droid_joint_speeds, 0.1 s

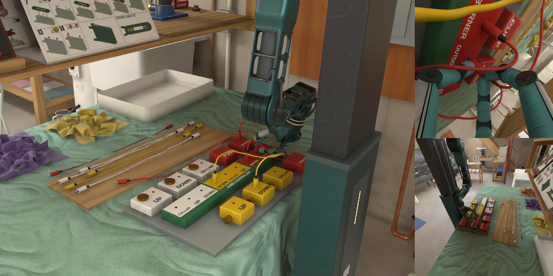R joints 88 -19 107 12 -88 -87, 223 -185 884, 79 -2 -62, 62 -3 79, 12, tips 0 -23 153, 8 5 150, -9 5 150. Torso joints 825. Base. Camera -465 1075 1549, 53 -74 -42, -81 -59 2

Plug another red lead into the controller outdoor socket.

[-0.04, 0.01, -0.12, 0.00, 0.12, 0.01, 1.00, 0.000, 0.000, 0.000, 0.000, 0.000, 0.000, 0.000, 0.000, 0.000, 0.000, 0.000, 0.000, 0.00]
